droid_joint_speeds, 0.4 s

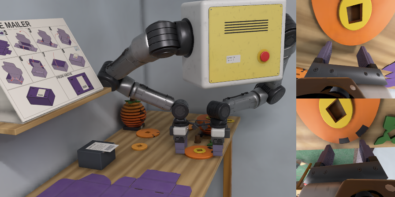R joints 39 23 -108 123 30 -89 50, 169 -43 24, 0 0 -100, 85 -52 0, 71. L joints 66 24 -127 120 44 -66 -7, 252 90 24, -1 0 -100, -85 53 0, 71. Torso joints 432. Base. Camera -1031 609 592, 93 -27 -24, -29 -96 -5

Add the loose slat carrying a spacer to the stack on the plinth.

[-0.01, -0.04, 0.00, -0.09, 0.00, 0.05, -0.03, 0.25, -0.12, -0.01, 0.07, -0.05, -0.07, -0.06, -0.02, 0.25, 0.000, 0.000, 0.000, 0.000]
